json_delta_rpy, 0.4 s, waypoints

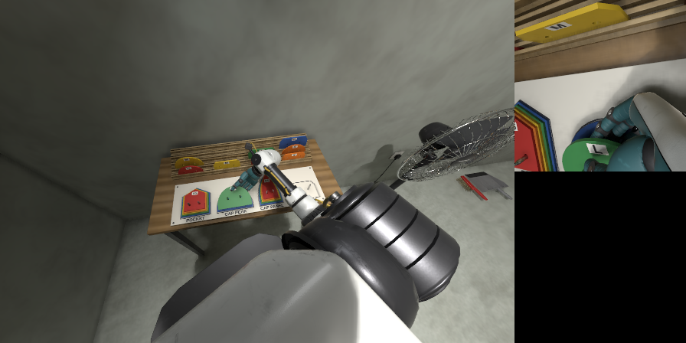R 422 -192 45, -5 95 -30, 44 -25 -86, 16, tips 15 31 124, 21 63 125, 3 62 125, -12 57 120, -27 60 109. Base. Head -37 55. Camera 49 -48 727, 46 -35 -82, -60 -80 0

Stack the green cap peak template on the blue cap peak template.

{"arm": {"position": {"x": 30.8, "y": -18.2, "z": 1.1}, "rotation": {"roll": 0.2, "pitch": -0.3, "yaw": -0.1}, "grip": 0.19, "thumb": {"thumb_x": -0.5, "thumb_y": -0.9, "thumb_z": 0.9}, "index": {"index_x": -0.1, "index_y": 0.6, "index_z": 0.5}, "middle": {"middle_x": 0.0, "middle_y": 2.4, "middle_z": 0.0}, "ring": {"ring_x": 0.0, "ring_y": 12.7, "ring_z": 1.2}, "little": {"little_x": 0.0, "little_y": 6.0, "little_z": 1.0}}}
